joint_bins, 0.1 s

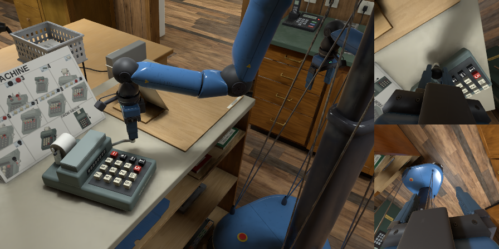R joints -1 -37 131 0 -94 1, 210 -215 943, 0 0 -100, 0 -100 0, 94. L joints 66 6 97 0 -103 -166, 238 574 949, 0 0 -100, -99 17 0, 26. Torso joints 829. Base. Camera -570 817 1636, 69 -38 -62, -46 -89 3

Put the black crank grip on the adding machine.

129 128 128 128 128 127 255 128 128 129 128 128 128 111 128 128 128 128
